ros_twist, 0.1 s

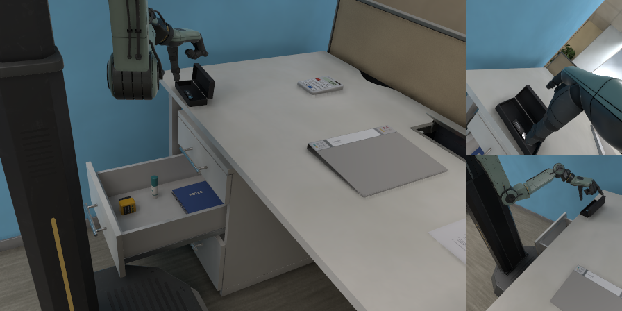R 392 429 864, 36 7 -93, 87 35 36, 83, tips 19 -13 147, 19 125 148, 8 52 89, -13 49 80. Camera -138 -796 1394, 42 72 -55, 88 -46 7

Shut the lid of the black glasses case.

twist: {linear: {x: 0.016, y: 0.003, z: -0.001}, angular: {x: 0.15, y: -0.22, z: -0.58}}
gripper: {position: 0.083}
thumb: {thumb_x: 0.000, thumb_y: 0.000, thumb_z: 0.000}
index: {index_x: 0.000, index_y: 0.000, index_z: 0.000}
middle: {middle_x: 0.000, middle_y: 0.000, middle_z: 0.000}
ring: {ring_x: 0.000, ring_y: 0.000, ring_z: 0.000}
